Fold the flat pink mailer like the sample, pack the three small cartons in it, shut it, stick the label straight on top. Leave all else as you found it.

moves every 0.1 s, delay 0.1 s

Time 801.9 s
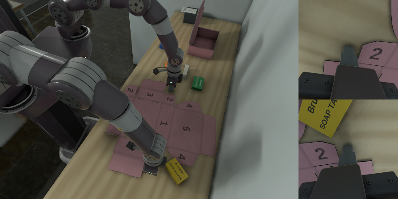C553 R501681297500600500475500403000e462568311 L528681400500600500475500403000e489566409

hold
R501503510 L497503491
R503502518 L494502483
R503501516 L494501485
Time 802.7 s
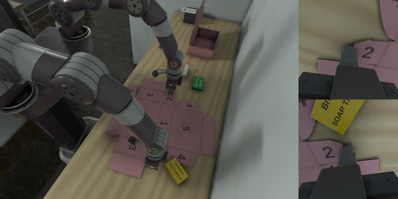C553 R502679301500600499475499403000e462565314 L527679396500600501474501403000e488564406

R501482507 L496482494
R501485508 L497484493
R500490506 L498490495
R498500496 L501499505
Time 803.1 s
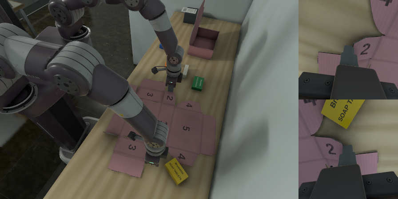C553 R502673303500600499475499403000e461561315 L526673394501600501475501403000e486559405

R495509486 L504508515
R496516487 L503516514
R497519494 L501520507
R498513499 L500513502
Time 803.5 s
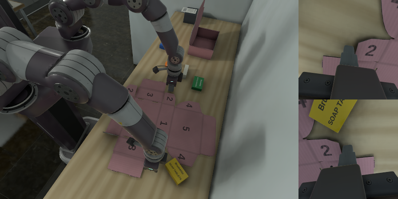C553 R501679299500600500475500403000e461566312 L527679399500600500475500403000e488564408

R499504500 L500504501
hold
hold
hold
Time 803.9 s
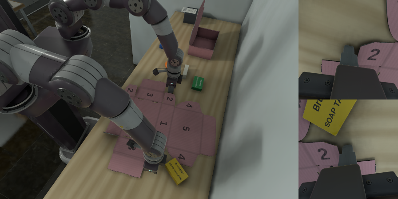C553 R501680299500600500475500403000e461567312 L528681399500600500475500403000e489565408

L499499500
L499498500
L498498500
hold
L499499500
hold
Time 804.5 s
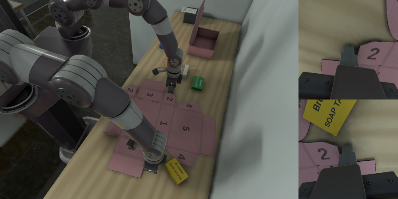C553 R501680299500600500475500403000e461567312 L527680399500600500475500403000e489565408

hold
R500500507 L497500494
R501501512 L495501489
R501500510 L496501491
L497499496
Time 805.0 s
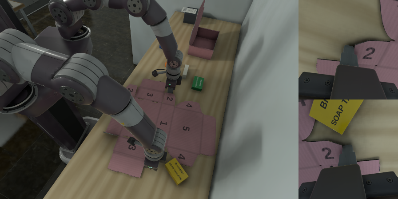C553 R502681301500600500475500403000e462567314 L526681396500600500475500403000e488565406

R499495503 L498495497
R499491504 L498491496
R500487506 L498488495
R501485507 L497485493
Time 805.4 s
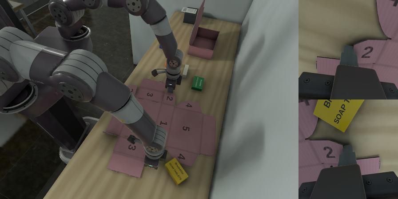C553 R502677302500600499475499403000e461564315 L526678395500600501475501403000e487562405

R501483510 L496483490
R502483513 L495482487
R503484517 L495484484
R503486519 L494486482
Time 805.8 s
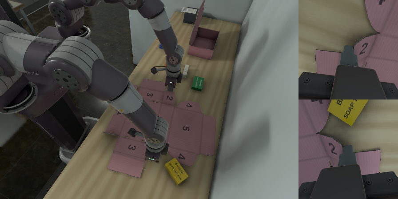C553 R503670307500600499475499403000e461558318 L525670391501600501475501403000e485556403

R504489521 L494489481
R505491520 L494491480
R505494522 L493495478
R505499524 L492499477
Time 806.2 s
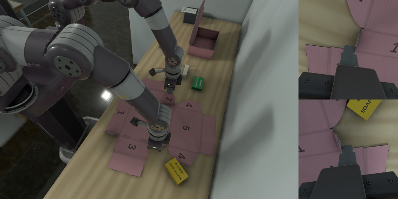C553 R505666315500600500475500403000e461556323 L523667382500600500475500403000e482554398

R505506525 L492505476
R505511525 L492511476
R505516523 L493516478
R504519519 L494520482
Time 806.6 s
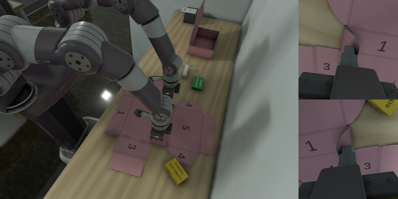C553 R508671325500600500475500403000e463560330 L520671372500600501475501403000e481558391

R503522513 L496522487
R501521509 L497520492
R500513505 L498512496
R500504501 L499504499
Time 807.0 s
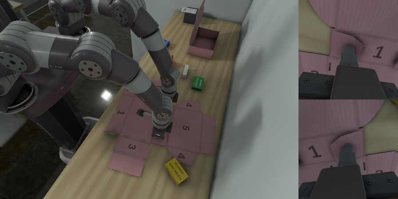C553 R509679330500600500475500403000e465567332 L519679368500600500475501403000e481565388

L499502499
R499499498 L499500501
R495491488 L501491513
R490482475 L503482528
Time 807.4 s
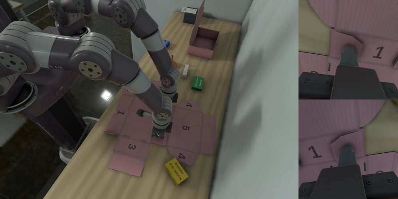C553 R508677327500600500475500403000e465565331 L520677370500600500475500403000e482564389

R482482466 L501482541
R473488463 L495488548
R463494472 L484494548
R456497485 L473497544
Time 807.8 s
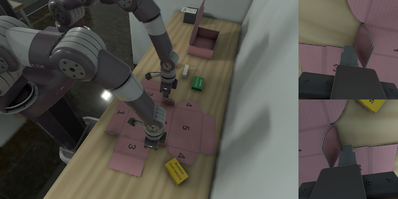C553 R498672314500600500475500403000e460557322 L517672388500600499475500403000e482555401

R451498495 L465498540
R449498501 L461498537
R449499504 L458499534
R449500506 L457500531
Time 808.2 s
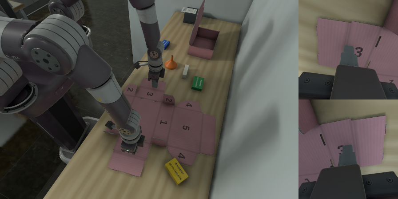C553 R477672313501600500475500403000e453549320 L501672404501600499475500403000e480548409

R450502509 L454502526
R452504512 L452504519
R463510512 L460510511
R474516510e507513502 L471516505
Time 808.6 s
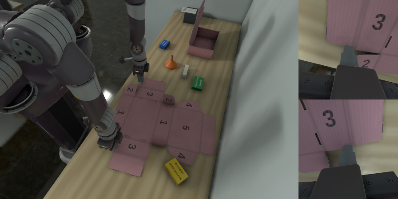C553 R457674318501600500475500403000e449547320 L482674412501600500475500403000e477547413

R487517505e510515500 L485517501
R496514501 L495514500
R499511500 L499511500
R499508500 L499508500
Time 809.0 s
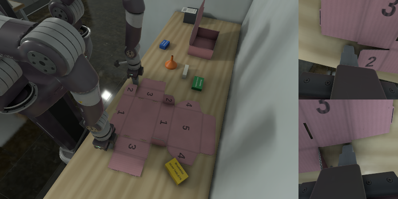C553 R454680319500600500475500403000e452553320 L479680412500600500475500403000e479553412

R499506501
hold
hold
R500502513 L495502498
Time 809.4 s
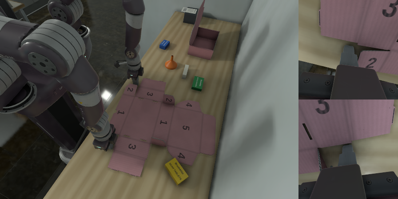C553 R454680319500600500475500403000e452553320 L479680412500600500475500403000e479553412

R501499525 L493499496
R504498528 L493498493
R504497523 L495498492
R503497515 L497498494
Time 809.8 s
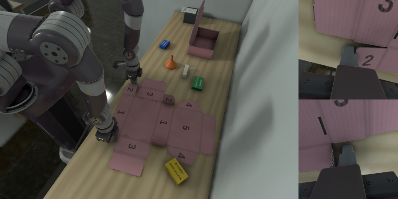C553 R456680329500600499475499403000e453553330 L477680410500600500475500403000e478553409

R502499510 L498498496
R501500505 L499496498
R500499502 L499493498
L498490496
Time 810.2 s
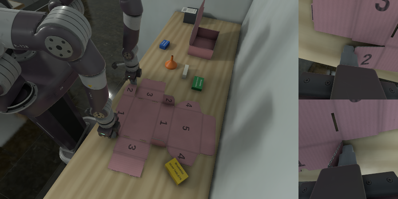C553 R456680332500600500475500403000e453553332 L476679409500600500475500403000e477551408

L498487494
L497486491
L496485489
L495486487
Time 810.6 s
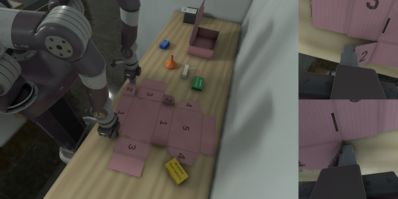C553 R456680332500600500475500403000e453553333 L476673405500600500475500403000e474545406

L495488485
L495490483
L495492482
L494492480
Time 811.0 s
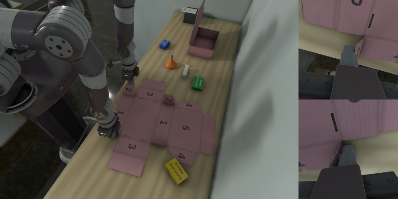C553 R456680332500600500475500403000e453552333 L474669398500600500475500403000e469541400

L493494477
L492500475
L492507475
R500500500500501500500e499500500 L494513478e500513477
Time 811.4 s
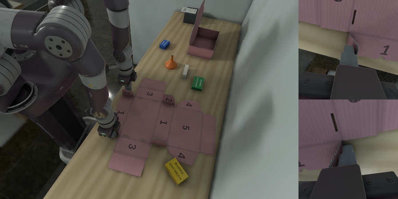C553 R456680332500600500475500403000e453552332 L471669388500600500475500403000e465542391

Re500501501 L496513484e502514483
R499500501500500500500 L500501498
R499499500 L504487514
R498498497 L507484528
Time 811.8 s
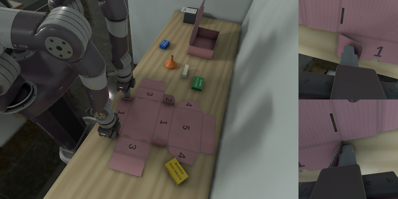C553 R457680331500600500475500403000e453553332 L471670387500600500475500403000e466542390

R497497492 L508490535
R495492484 L508495534
R493485478 L507498529
R494473482 L504499519
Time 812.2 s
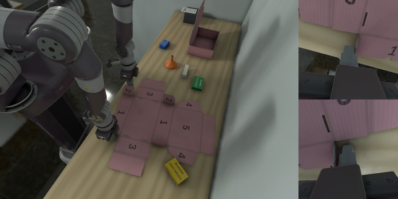C553 R455676325500600500475500403000e451549326 L474667400500600499475499403000e470540402

R495465489 L501499510
R497475496 L500499504
hold
hold
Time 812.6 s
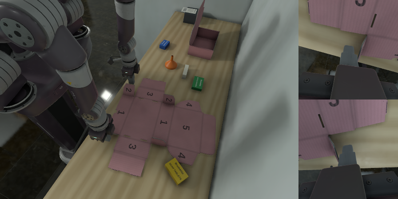C553 R454667323500600500475500403000e446540324 L475667403500600500475500403000e471540404

R500499500
R500499502 L499499499
R502498510 L496499491500499500500
R505498519500499500500 L494499482
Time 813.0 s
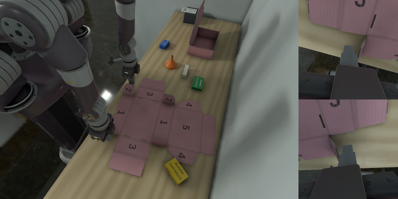C553 R455667324500600500475500403000e446540326 L475667401500600500475500403000e471540402

R507498525 L493498477
R507500527 L492499475
R506504527 L492504474
R506509526 L492509474
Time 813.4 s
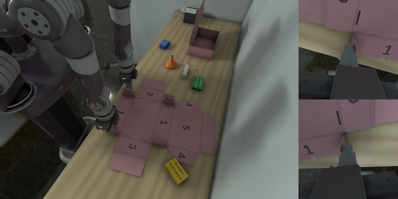C553 R457667335500600500476500403000e449541335 L472667391500600500475500403000e467540393

R506514523 L493515477
R505518519 L495519482
R504520514 L497521487
R503520509 L498520491
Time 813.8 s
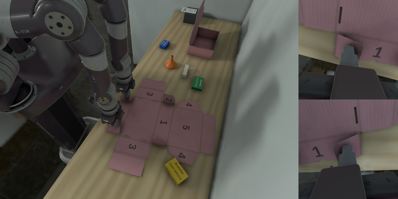C553 R459675343500600500475500403000e453548343 L470675382500600501476501403000e466548385

R501512504 L499512496
R500501499 L500501502
R498490486 L505490514
R496482470 L511482529
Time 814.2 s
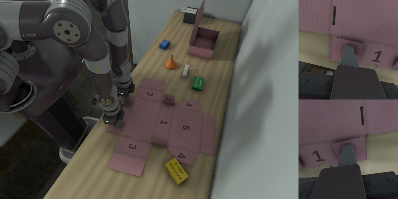C553 R460677342500600500476500403000e452550341 L470677384500600500475500403000e467549386

R498484457 L519484538
R502491449 L526492543
R507496446 L533497544
R510498444 L536499543
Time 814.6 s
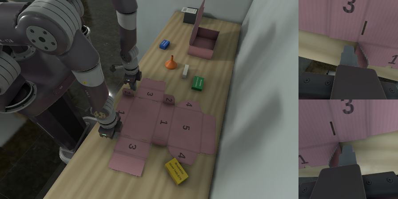C553 R461672322500600500476500403000e451546324 L481673401500600500475500403000e475545403

R513499444e501503457 L538499541e512504541
R513499445 L539498540
R513499446 L540497540
R513500448 L537500540
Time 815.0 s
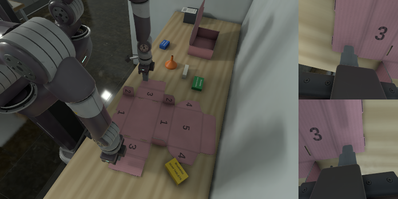C553 R467672299500600501476501403000e450548307 L497673418500600499475499403000e480547420

R511506459 L529507531
R508513470 L521514521
R504515484 L511515511
R500513495 L504512504
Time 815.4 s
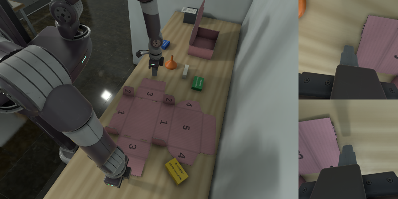C553 R471677286500600501476501403000e450554299 L507678427499600499475499403000e484554427

R499510499 L500510501
R499508500 L499508500
R499505500 L499505500
hold
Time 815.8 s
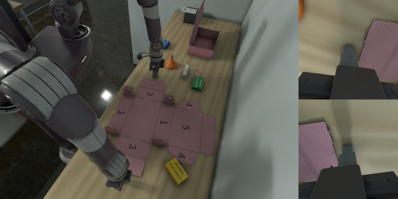C553 R471681286500600500476500403000e451557298 L507681427500600500475500403000e485557427

hold
R501501511 L496502490
R502500520 L493501481
R502499517 L494500483
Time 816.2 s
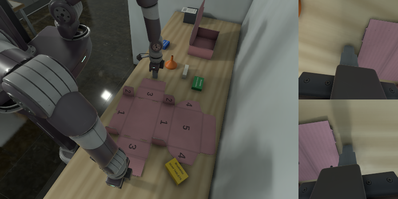C553 R472681290500600500476500403000e452557301 L506681424500600500475500403000e485556424

R500498507 L496498492
R500493503 L498494496
R499488504 L498488497
R499485505 L497484496
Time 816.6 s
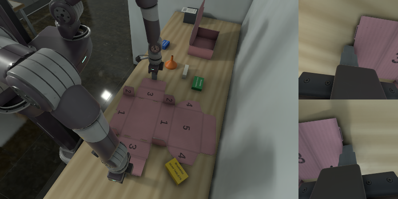C553 R472678291500600499475499403000e452554303 L505678422500600501475501403000e484554422

R500484507 L497484494
R501484508 L498485493
R501489507 L498488493
R499501502 L499500498
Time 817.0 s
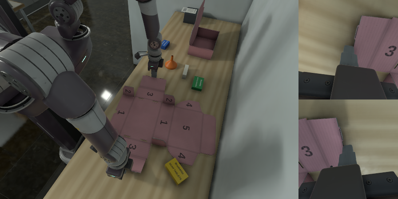C553 R472672293500600499475499403000e451549305 L505672420500600501475501403000e482549421

R498511497 L500511504
R497513492501500500500 L501514508
R496510490 L502510510
R497509491 L502508509
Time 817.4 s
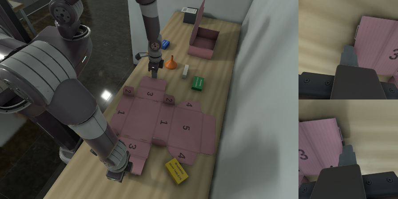C553 R471677290500600500475500403000e451553302 L505677423500600500475500403000e483553424

R497510495 L501509506
R498506498 L500506504
R499502499
hold
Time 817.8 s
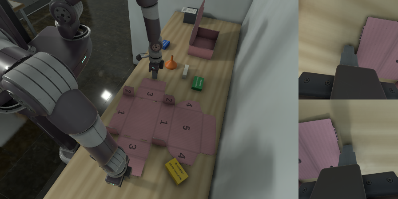C553 R471680288500600500475500403000e451556300 L506680425500600500475500403000e484556425

L499499500
R500499501 L499500499
R502500507 L497501494
R504501511500499500500 L495501490
R502500509 L496500492
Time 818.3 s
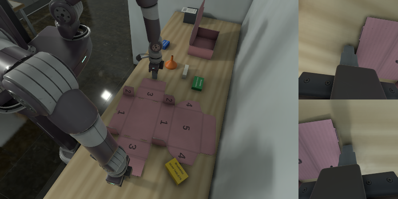C553 R472680290500600500475500403000e453557302 L505681423500600500475500403000e484556423

R501498504 L498497496
R499493504 L498492497
R500487505 L497487496
R500484507 L497485494
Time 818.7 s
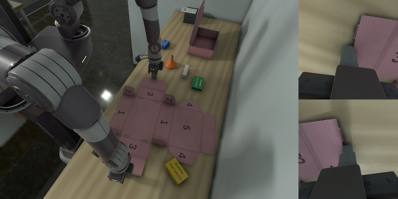C553 R472678291500600499476499403000e452554303 L505678422500600500475501403000e483553422

R499486507 L497486494
R499497503 L498496497
R498508499 L499507502
R497510495 L500510506
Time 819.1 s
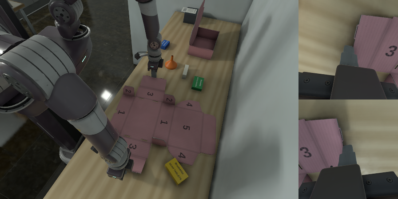C553 R472675292500600499476499403000e452553303 L505675421500600500475500403000e483552422

R497507493 L501507508
R497505492 L501506508500499500500
R497506494 L501506507
R498505496 L500504504
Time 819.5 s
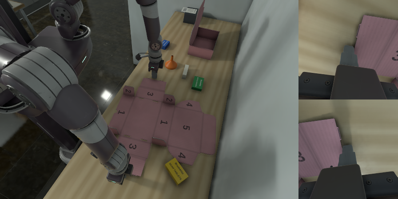C553 R472679289500600500476500403000e452556301 L506679424500600500476500403000e484555425

hold
hold
hold
R501500507 L498501495
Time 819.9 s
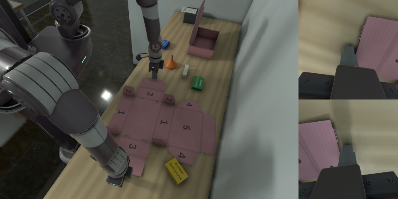C553 R471680288500600500476500403000e452556300 L506680425500600500476500403000e484555425

R503502512 L497503490
R502501510 L498501492
R500498504 L499498496
R499495504 L498495497
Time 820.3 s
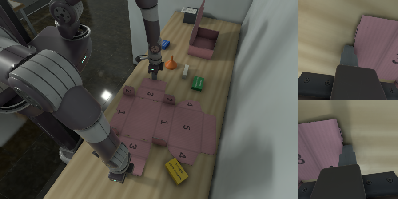C553 R472680291500600499476499403000e453556302 L506680423500600501476501403000e484556423

R499492504 L497492497
R499491504 L497491497
R499491504 L497491497
hold
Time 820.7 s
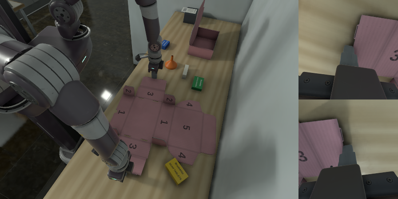C553 R472677292500600499476499403000e452553303 L505677422500600501476501403000e483553422

hold
hold
R500493505 L498493496
R501486507 L497486493
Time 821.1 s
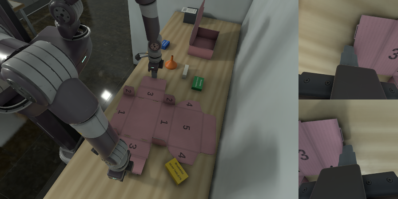C553 R473675292500600499476499403000e452552304 L505676422500600501476501403000e483551422

R501483510 L496483491
R501484512 L495484489
R502486515 L495486486
R502489515 L495488486
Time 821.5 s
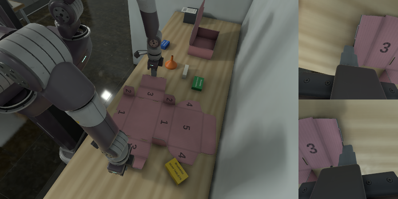C553 R474668296500600499476499403000e450546308 L504669418500600501476501403000e480545419

R501493512 L496493489
R499499506
R497505498 L499505502
R496509493 L501509508499500500500
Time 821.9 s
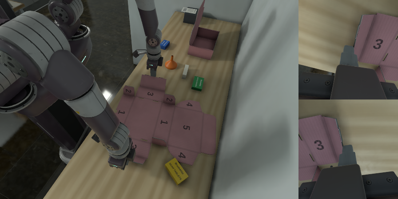C553 R474667298500600499476499403000e450545309 L504667416500600501476501403000e479544418

R496512491 L501512510
R496513491 L501513510
R495511488 L502510512
R495508486 L503508515
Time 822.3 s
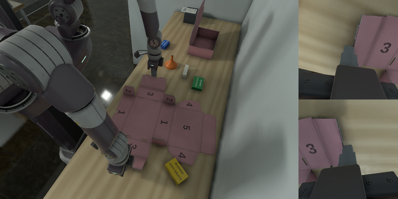C553 R473672293500600500476500403000e451549305 L505672421500600500476500403000e481548422

R496509487 L502509514
R496512490 L501512511
R497515495 L500515506
R499514498 L500515501
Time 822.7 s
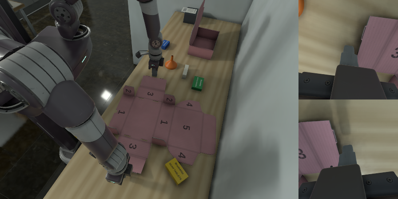C553 R472677289500600500476500403000e451554301 L506677425500600500476500403000e483553425

R499509500 L500509499
hold
hold
hold
